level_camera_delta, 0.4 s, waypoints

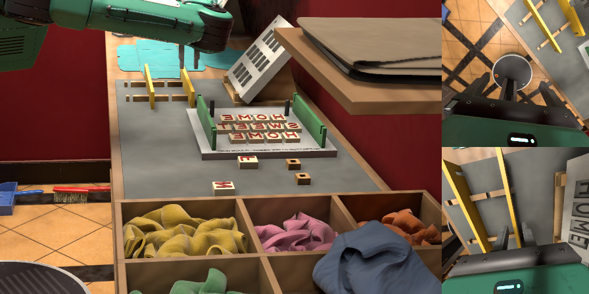R -71 538 2017, 0 100 0, 99 0 15, 30. L -359 352 1951, 0 100 0, 73 0 -68, 110. Base. Camera 636, 1 37 93, 100 -4 0

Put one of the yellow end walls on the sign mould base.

R496549504500498500500 L500500499500500500500 B500500500
